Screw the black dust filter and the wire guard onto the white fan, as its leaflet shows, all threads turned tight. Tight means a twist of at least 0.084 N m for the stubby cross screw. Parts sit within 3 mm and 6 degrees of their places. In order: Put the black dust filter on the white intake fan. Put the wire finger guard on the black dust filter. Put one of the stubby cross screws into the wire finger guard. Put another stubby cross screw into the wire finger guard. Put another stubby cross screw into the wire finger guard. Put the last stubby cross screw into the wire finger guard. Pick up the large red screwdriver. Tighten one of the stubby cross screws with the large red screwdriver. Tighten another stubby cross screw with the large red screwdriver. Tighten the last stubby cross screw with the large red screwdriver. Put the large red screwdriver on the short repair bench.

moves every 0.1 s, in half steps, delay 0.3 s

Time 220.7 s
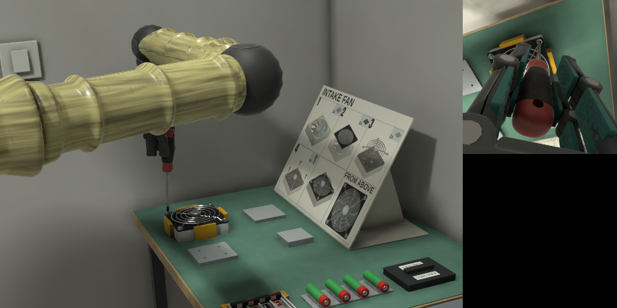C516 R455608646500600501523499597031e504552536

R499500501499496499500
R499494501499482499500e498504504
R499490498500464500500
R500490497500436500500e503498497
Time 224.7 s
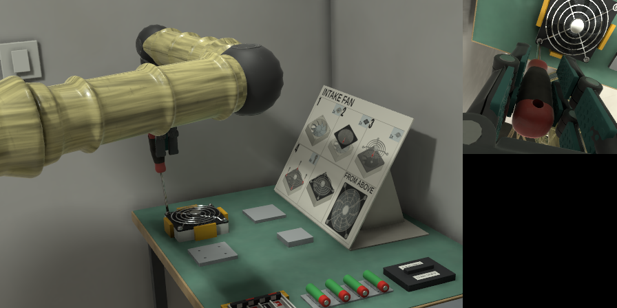C516 R456608646499600500531501405031e504552536

R499502496500600500500
R500502497499600501500
R499502499497600500500
R499502499497600500500
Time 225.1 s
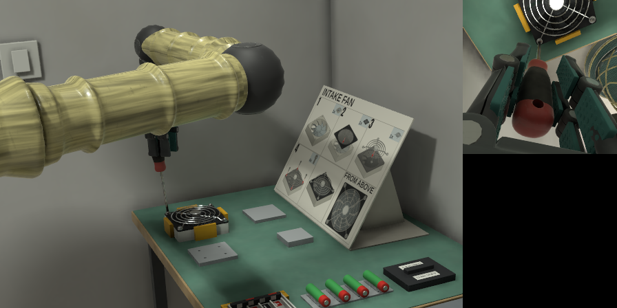C516 R456608646500600501458501409031e504551536

R495502497499600499500
R495502497499600499500
R497502500497600500500
R500502500497600503500
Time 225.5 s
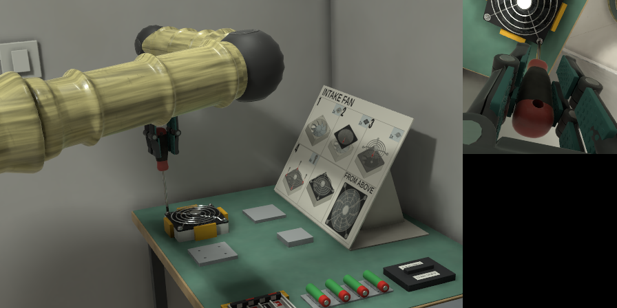C516 R456608645499600501408500462031e505546535

R497502500499582501500
R499502501497544500500
R499502501497514500500
hold
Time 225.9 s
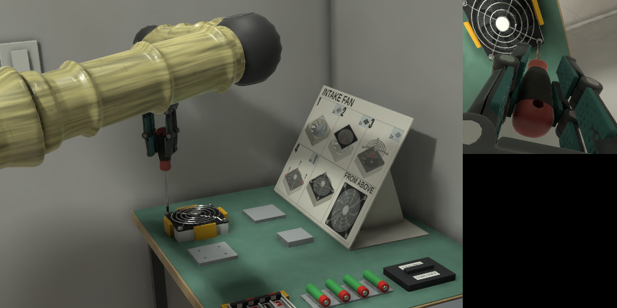C516 R456608645499600501406499533031e504540535

hold
hold
hold
hold
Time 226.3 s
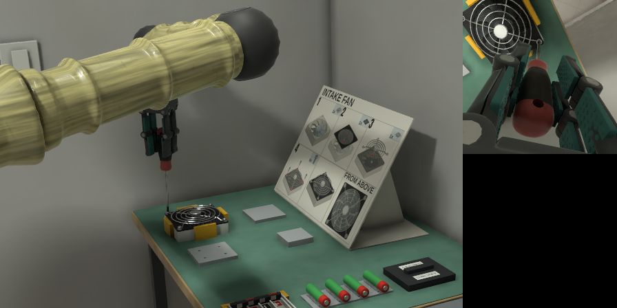C516 R455608645500600501410500543031e503538536

R500494497500486500500
R502486496500474500500
R501468501497480500500e497488500
R501454504499486499500e494484505
R506458510500464494500e493482507
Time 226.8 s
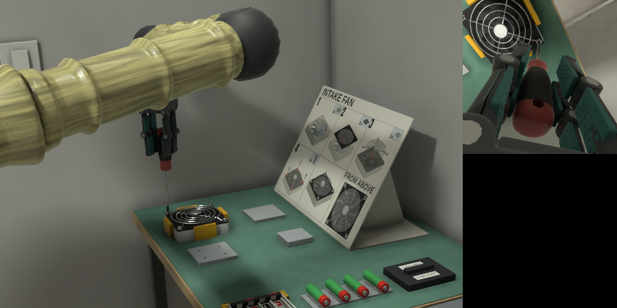C516 R455608645500600501408500539031e503537535

R515466516502438490500e490478509
R522482525499420487500e485486516
R524494527498414486500e486492515
R517502522498422486500e489498512
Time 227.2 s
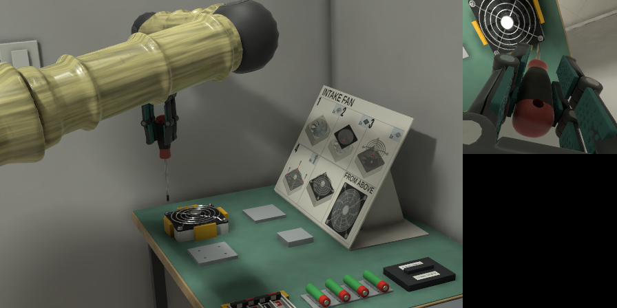C516 R456600646501600500402501521031e503534536

R516502518498438489500e492500509
R515500516496446490500e491498511
R512500519495448488500e490494509
R509504519495442483500e487488512
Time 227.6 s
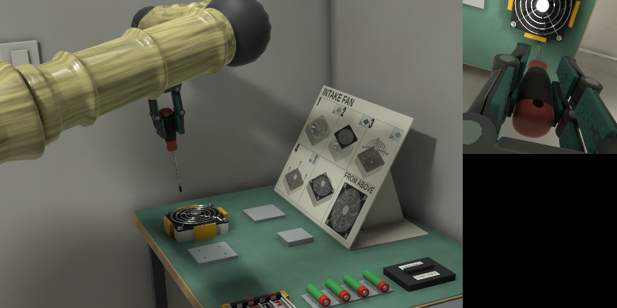C516 R461598651510599502408510463031e500532539

R509504519494436478500e482484519
R509502519493444480500e482484516
R505502517493454480500e482486516
R500508516492452475500e480486517
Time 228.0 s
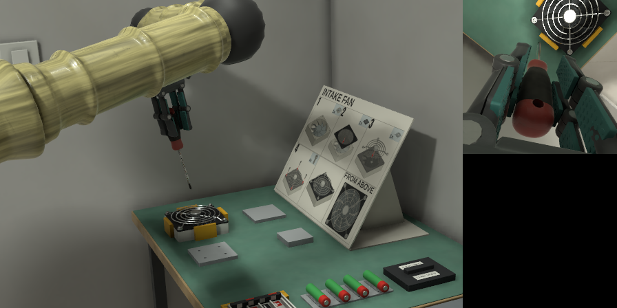C516 R464599655518598504432515428031e497531541

R500512518489446472500e478482517
R504510520486446472500e476482518
R504510520486450472500e476484518
R506512516486454475500e479486516
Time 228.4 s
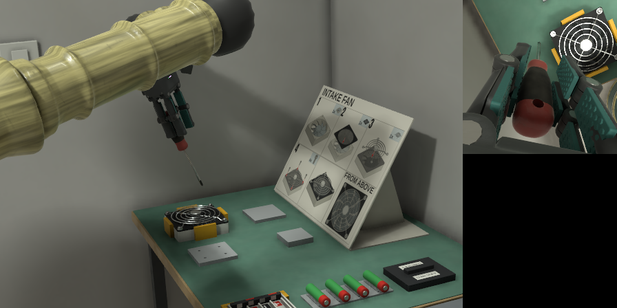C516 R465600659531595508469518407031e493528545

R508518515486460478500e481490514
R513538515487466479500e485504513
R522558513490470482500e494520511
R525570513494482490500e498534510
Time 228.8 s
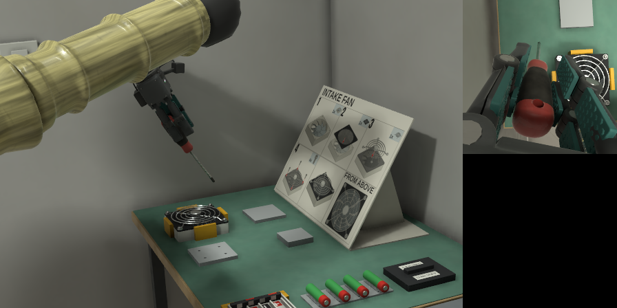C516 R466603663546588513509510401031e488525549

R522570510e502540506
R506560500e501536507
R489546494e500526506
R475542490
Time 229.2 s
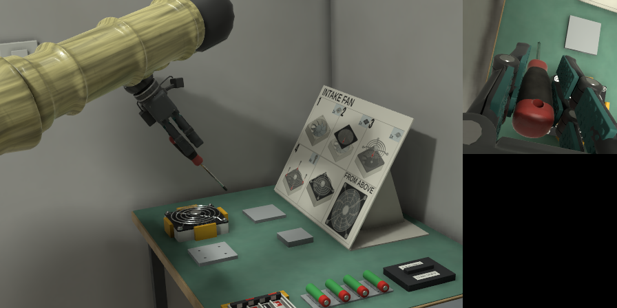C516 R470614666553583516530500405031e486528552

R469542490
R471548491
R472548493e495528507
R475546493e495530507
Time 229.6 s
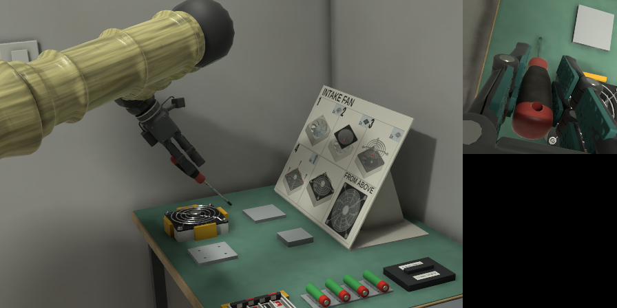C516 R469625666554583517531500405031e485534554

R478548493e494530508
R482548495e494530508
R486546496e494528508
R492536497e499520501
